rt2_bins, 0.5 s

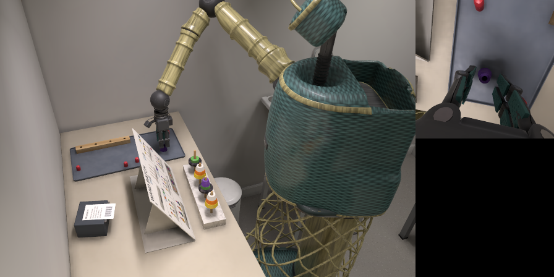R 619 -341 940, 0 0 -100, 26 -97 0, 47. Base. Camera 453 1080 2058, -3 -79 -61, -100 3 1

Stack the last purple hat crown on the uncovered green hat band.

0 128 128 104 128 128 128 149 128 128 128
